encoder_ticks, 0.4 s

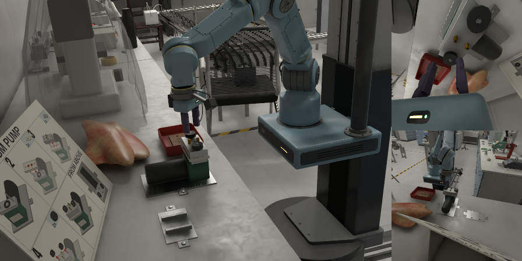R joints -50 38 -33 84 1 76 38, 544 288 137, -1 1 -100, 71 70 0, 40. Torso joints 399. Camera 754 1292 570, -21 -89 -40, -96 26 -8
1474,2483,1677,3007,2061,2912,2477,40,399

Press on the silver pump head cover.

1561,2443,1848,3027,1953,2870,1995,40,399
